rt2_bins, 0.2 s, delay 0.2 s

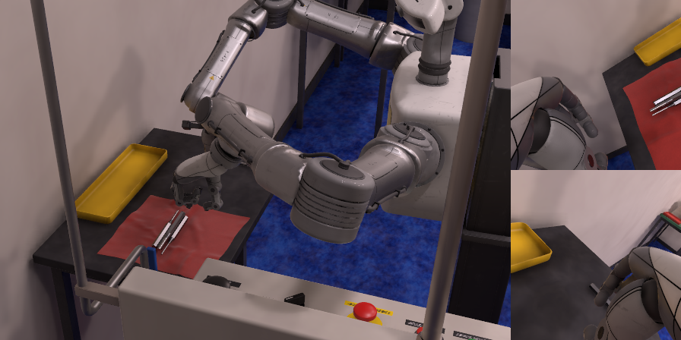R 588 -75 86, 16 -5 -99, 33 -94 10, 14, tips 16 29 122, 18 72 124, 7 47 80, -11 43 71. L 472 320 214, 0 0 -100, -100 -8 0, 10, tips 17 -32 122, 18 -70 124, 7 -47 80, -11 -43 71. Base. Camera 49 1444 1067, 22 -81 -54, -96 -26 1

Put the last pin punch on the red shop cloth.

0 127 99 126 135 140 91 221 128 128 128 128 128 128 128 128 128 128 128 128 128 128 128 128 128 128 230 128 128 128 128 128 128 128 128 128 128 128 128 128 128 128
